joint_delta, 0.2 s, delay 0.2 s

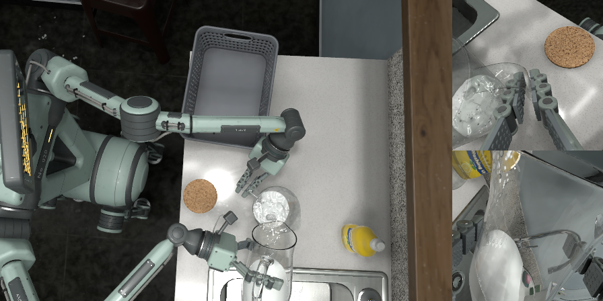R joints 126 34 -123 106 -154 66 40, 751 -153 192, 99 -12 -11, 5 -42 91, 108. L joints 118 -19 140 47 81 110 56, 644 17 82, -29 -64 -71, -91 42 -1, 9. Torso joints 294. Camera 602 -30 1066, -3 14 -99, 98 20 0

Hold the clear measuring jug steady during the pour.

R491527528501520481534490 L498500500498498503506491 T501
